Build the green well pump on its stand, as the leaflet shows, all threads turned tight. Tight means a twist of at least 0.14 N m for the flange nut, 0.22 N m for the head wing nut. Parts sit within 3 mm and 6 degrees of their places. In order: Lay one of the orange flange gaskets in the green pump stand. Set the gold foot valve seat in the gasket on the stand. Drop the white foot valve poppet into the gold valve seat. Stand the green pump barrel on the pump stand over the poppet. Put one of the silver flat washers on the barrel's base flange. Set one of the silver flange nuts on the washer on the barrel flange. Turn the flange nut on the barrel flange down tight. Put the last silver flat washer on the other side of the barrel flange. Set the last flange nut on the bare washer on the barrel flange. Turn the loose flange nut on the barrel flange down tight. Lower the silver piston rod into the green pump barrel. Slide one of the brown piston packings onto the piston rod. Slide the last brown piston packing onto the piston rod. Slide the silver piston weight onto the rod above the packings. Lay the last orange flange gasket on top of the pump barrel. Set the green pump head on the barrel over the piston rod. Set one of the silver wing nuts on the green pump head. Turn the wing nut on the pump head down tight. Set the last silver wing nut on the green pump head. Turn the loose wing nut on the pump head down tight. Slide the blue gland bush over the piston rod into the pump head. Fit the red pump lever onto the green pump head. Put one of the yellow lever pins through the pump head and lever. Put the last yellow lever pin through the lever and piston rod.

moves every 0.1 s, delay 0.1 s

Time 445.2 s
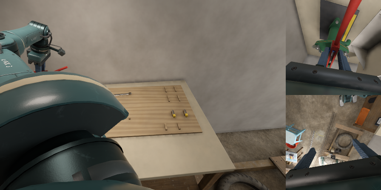C539 R622547199500600500441500581110e583500136 L371590398462593496511501401027e411534327 E554540

L500487500
L503475499500499500500
L517470497500496498500
L534472496500492495500
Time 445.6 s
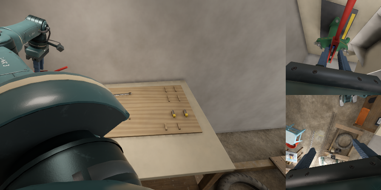C539 R622547199500600500441500581110e583500136 L374582398464593496514501401027e410531326 E554540

L550478494501489493500
L560485492502486492500e495499495
L566492491502485491500e496504496
L568497492503484491500
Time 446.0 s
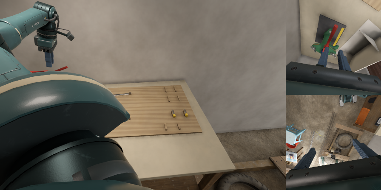C539 R622547199500600500441500581110e583500136 L397575395475597492531501405027e408530324 E554540

L566507492503485491500
L566517492503485491500
L564524493503485492500
L564526494504485492500
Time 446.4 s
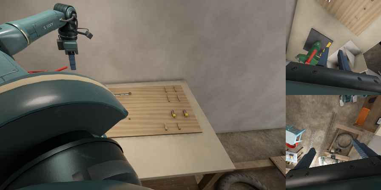C539 R622547199500600500441500581110e583500136 L424580392488599493551500414027e408532324 E554540

L563526494505486492500e503508505
L563526493505486492500
L564526494506486492500
L562526494506485493500
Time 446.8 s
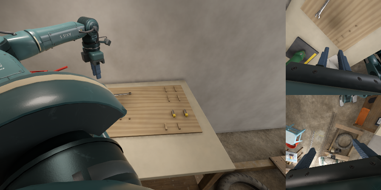C539 R622547199500600500441500581110e583500136 L451591389499600499568500426027e410534327 E554540

L562526494506485493500
L560525494506486494500
L561525495506486494500
L561525495507486495500
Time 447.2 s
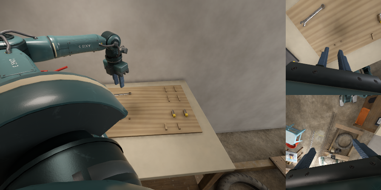C539 R622547199500600500441500581110e583500136 L476601387507599508581500442027e416536334 E554540

L561525495508485495500
L560524495508485495500
L560524495508486495500
L560525495508486496500
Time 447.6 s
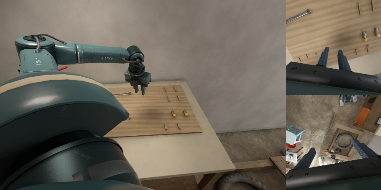C539 R622547199501600500441500581110e583500136 L502612385510597521592499460027e430541344 E554540

L559524495508485497500e547515522
L559524495508485497500e555516520
L559523496508486497500
L559525495508486498500
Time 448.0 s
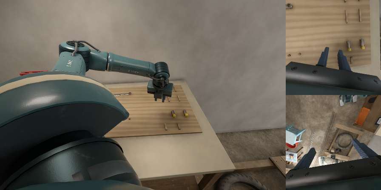C539 R622547199501600500441500581110e583500136 L527622383508594533598499479027e452548352 E554540

L559525495509485499500
L557524495509485499500
L552521495508487499500
L544519496507489499500
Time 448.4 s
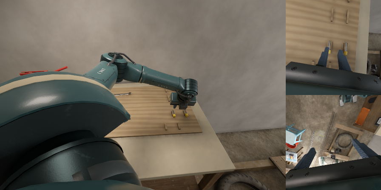C539 R622547199500600500441500581110e583500136 L550632381501589545600499500027e479558352 E554540

L533517497505492500500
L519514498503495500500
L508508499
L502503500
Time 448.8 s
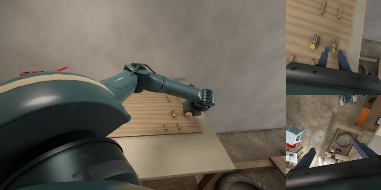C539 R622547199500600500441500581110e583500136 L560638380497587549600499508027e492563348 E554540

L500500500500500500500
L500500500
hold
L500502500
L499510500
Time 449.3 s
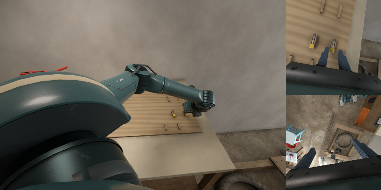C539 R622547199500600500441500581110e583500136 L560639380497587549600499508027e492563347 E554540

L499519500e506506496
L499522501
L500519501
L500511500
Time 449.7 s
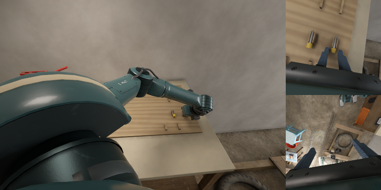C539 R622547199500600500441500581110e583500136 L560647380497587549600499508027e494567345 E554540

hold
hold
L500500500500499500473
hold
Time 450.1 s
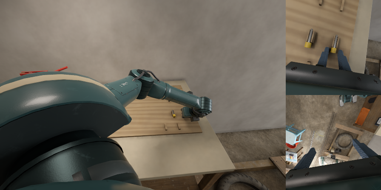C539 R622547199500600500441500581110e583500136 L560648380497587549600499509024e494567345 E554540

L500500500500500500500
hold
hold
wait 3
L500487500
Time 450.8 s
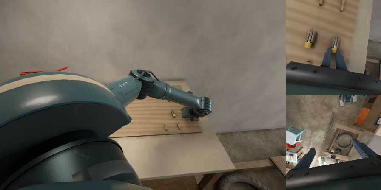C539 R622547199500600500441500581110e583500136 L560648380497587549600499509014e494567345 E554540

L500475500
L500470500
L500474499
L500484500
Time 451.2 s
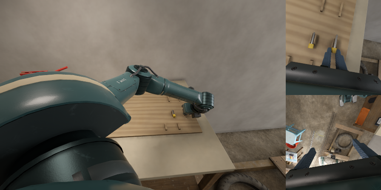C539 R623547199500600500441500581110e583500136 L560638380497587549600499509014e491562348 E554540

hold
hold
hold
B500500501
B500500508
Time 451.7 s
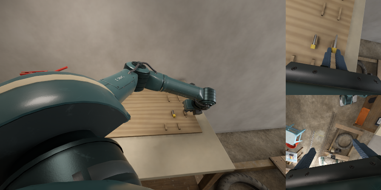C539 R622547199500600500441500581110e583500136 L560636380497587549600499509014e491562348 E554540

B500500521
B500500536
B500500550
B500500561
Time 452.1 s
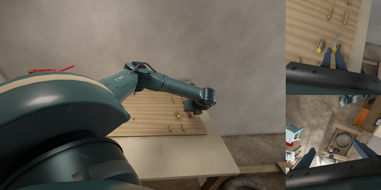C539 R622547199500600500441500581110e585500138 L560636380497587549600499509014e489562348 E554540

B500500569
B500499575
B500499576
B500500573
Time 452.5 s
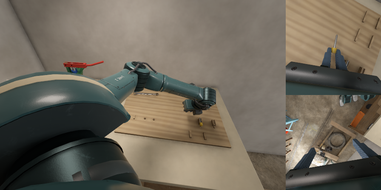C539 R622547199500600500441500581110e586500138 L560636380497587549600499509014e488562348 E554540

B501500569
B501500561
B500500548
B500500534
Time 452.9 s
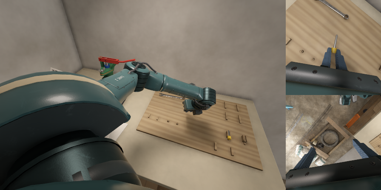C540 R622547199500600500441500581110e584500137 L560636380497587549600499509014e489562348 E554540

B500500520
hold
hold
hold
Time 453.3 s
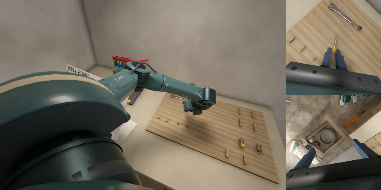C539 R622547199500600500441500581110e583500135 L560636380497587549600499509014e491562348 E554540

hold
hold
L490495504500501500500
L479490508500503500500
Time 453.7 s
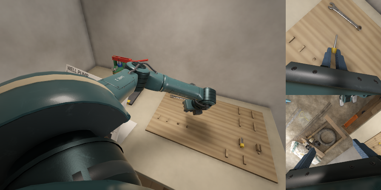C539 R622547199500600500441500581110e583500136 L560636380497587549600499508014e490561349 E554540

L466485513500504500500
L458481516500505500500
L451477519500506500500
L447475521500506500500
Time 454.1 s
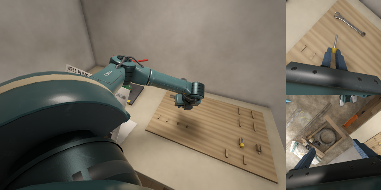C539 R622547199500600500441500581110e583500136 L545629386500587550600499502014e470555353 E554540

L446476521500506501500
L446476520500507501500
L446476521500507500500
L446475521499506500500
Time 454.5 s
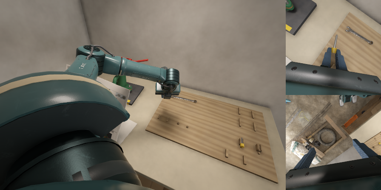C539 R622547199500600500441500581110e583500136 L522618394505587550600499492014e446547351 E554540

L447475521499506500500
L446475520500507500500
L446476520500507500500
L446476521500506500500
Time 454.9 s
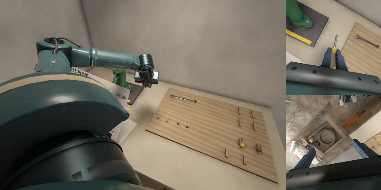C539 R622547199500600500441500581110e583500136 L500608403510587549598499482014e427540342 E554540

L447476521500506500500
L447475520500507501500e472493478
L446475521500507501500e476495478
L445476521500507500500e480496480
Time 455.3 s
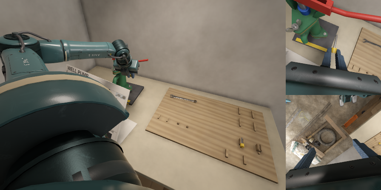C539 R622547199500600500441500581110e583500136 L477597412514587548596499473014e415536332 E554540

L445480521501507500500e485499485
L446483521501507500500
L455490522500506501500
L466497523500505501500
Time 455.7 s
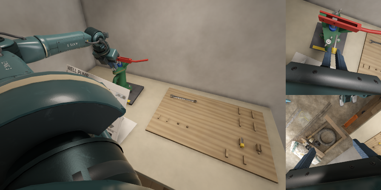C539 R623547199500600500441500581110e583500136 L454589420519586547593499464014e411536327 E554540

L485504522
L500508518
L505506511
L502502504
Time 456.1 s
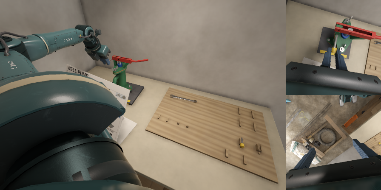C539 R622547199500600500441500581110e583500135 L449591428520586546592499461014e415537332 E554540

hold
hold
L501500500500501500500
L502500502
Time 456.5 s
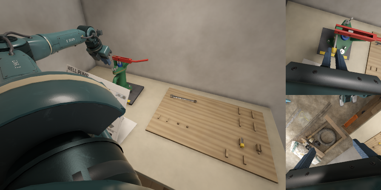C539 R622547199500600500441500581110e583500136 L449591429520586546592499461014e415537332 E554540

L503500504
L503500504
L502500504
L502500504
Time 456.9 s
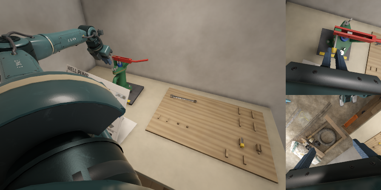C539 R622547199500600500441500581110e583500136 L450591430520586546592499460014e416537334 E554540

L502500505
L502500505
L502500505
L503500505
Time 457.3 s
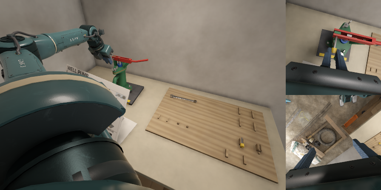C539 R622547199500600500441500581110e583500136 L451591432520586546592499460014e418537335 E554540

L503500505
L502500506
L502500506
L503500506
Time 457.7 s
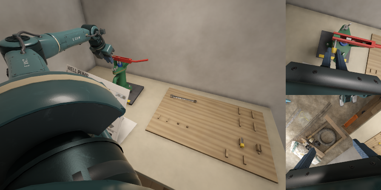C539 R622547199500600500441500581110e583500136 L452591435521586546592499460014e421538337 E554540

L502500505
L502500505
L502500505
L503500506
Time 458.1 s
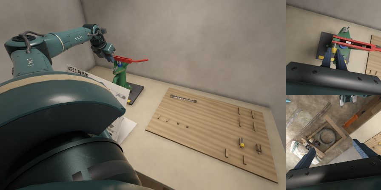C539 R622547199500600500441500581110e583500136 L453591437521586546592499460014e423538339 E554540

L502500506
L503500505
L502500504
hold
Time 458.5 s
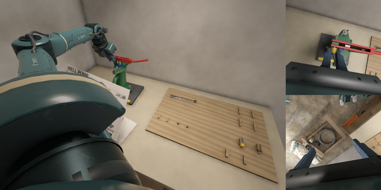C539 R622547199500600500441500581110e583500136 L454591439521586546592499460014e425539341 E554540

hold
L500500500500500500510
L500500500500500500507
hold
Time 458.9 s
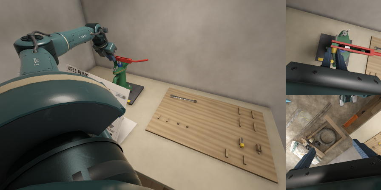C539 R622547199500600500441500581110e583500136 L454591439520587546592499460019e425539341 E554540

hold
hold
hold
L498490495
L498480489500500500507
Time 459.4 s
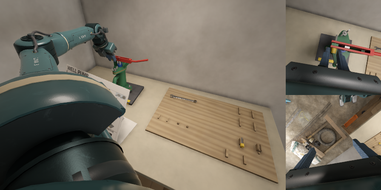C539 R622547199500600500441500581110e583500136 L454591439520587546592499460021e425538340 E554540

L508475483
L524480480
L540495475
L549510469
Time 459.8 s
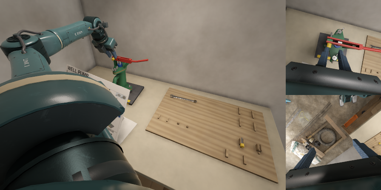C539 R623547199500600500441500581110e583500136 L460582432520586546592499460028e420537337 E554540

L551518467500501500500
L551519466
L552519466
L553519466499501499500
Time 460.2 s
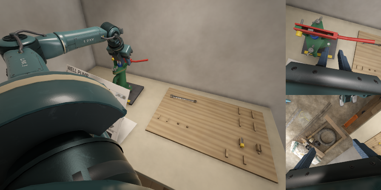C539 R622547199500600500441500581110e583500136 L481589418520586546591500460028e421537337 E554540

L553519466
L552519466
L552519466
L552519466
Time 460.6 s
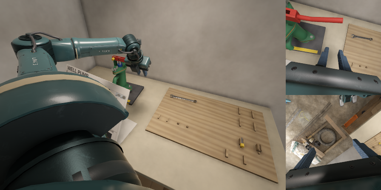C539 R622547199500600500441500581110e583500136 L504597404521587545591499459028e428540343 E554540

Re500500500 L553519466e534508518
L553519466
L553518467500501500500
L552520465500501500500
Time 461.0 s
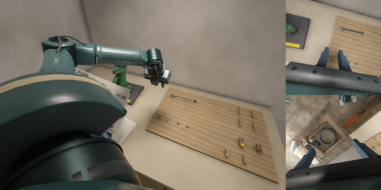C539 R622547199500600500441500581110e583500136 L526605390522587545591499459028e444544350 E554540

L551519467
L552519466
L552519466e554514504
L552519466e555513500
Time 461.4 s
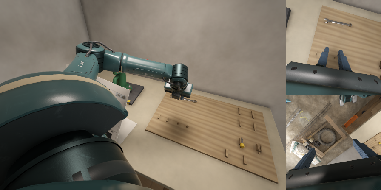C539 R622547199501600500441500581110e583500136 L548613376522587545591499458028e465550354 E554540

L551518467500501500500e554512496
L551519466
L552518466
L553518466
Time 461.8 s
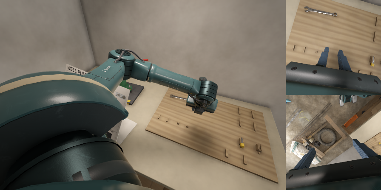C539 R622547199500600500441500581110e583500136 L569621362522587545591499458028e488556351 E554540

L553519466
L552518466
L552518465500501499500
L552518466
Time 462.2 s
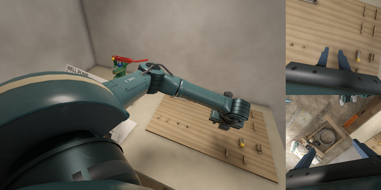C539 R622547199501600500441500581110e583500136 L591629348521587544591499458028e511563338 E554540

L547517469
L540515473
L529514482
L519512489
